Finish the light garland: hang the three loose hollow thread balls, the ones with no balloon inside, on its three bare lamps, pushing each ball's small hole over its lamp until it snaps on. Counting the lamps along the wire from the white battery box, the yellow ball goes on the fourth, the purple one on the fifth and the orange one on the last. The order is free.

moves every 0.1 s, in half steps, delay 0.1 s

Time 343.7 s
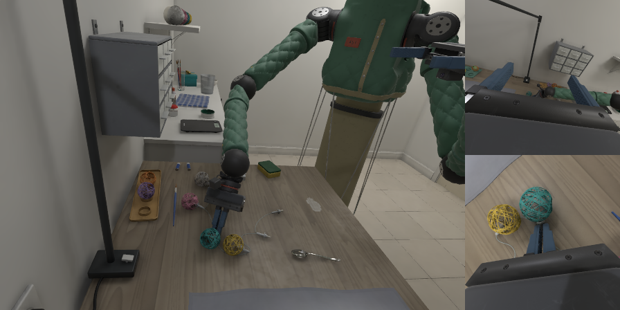C526 R500635392478581446407501538005e520558545 L592503391401507490490495599110e714590452

R495496506500536500500
R497496508500536500500
R497498508500536500500
R495498506502536501500
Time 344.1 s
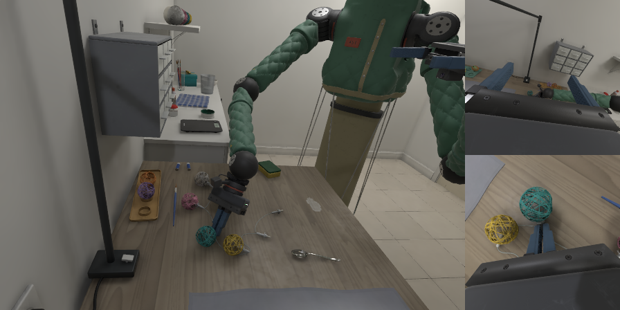C526 R499635392465581453421501561005e524560542 L592503391401507490490495599110e714590452

R495496506502538501500
R498496506499536502500
R497496508499534502500
R498498506500530500500
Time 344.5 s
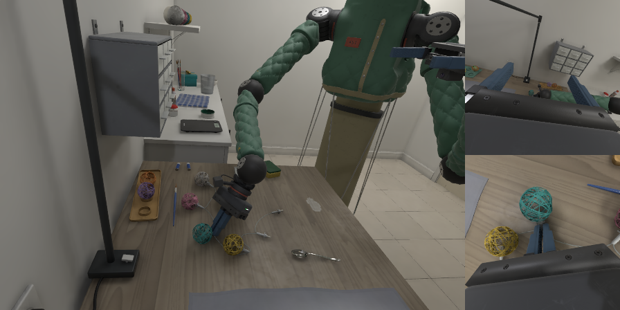C526 R498635393453581465440501580005e529561536 L592503391401507490490495599110e714590452

R499498504500524500500
R499502504500518500500
R499502504500516500500
R498502506500514500519
